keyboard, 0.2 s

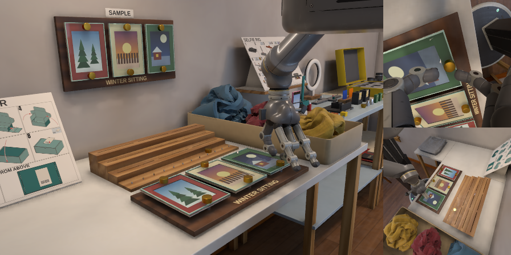R 252 339 926, 1 100 -5, 37 -5 -93, 27, tips 0 -27 158, 30 122 159, 0 23 160, -30 120 162. Camera 401, -1 25 97, 100 3 0

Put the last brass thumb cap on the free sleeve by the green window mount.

> a21 r10 w22 e9 j1 x1 ring 0 1 -1
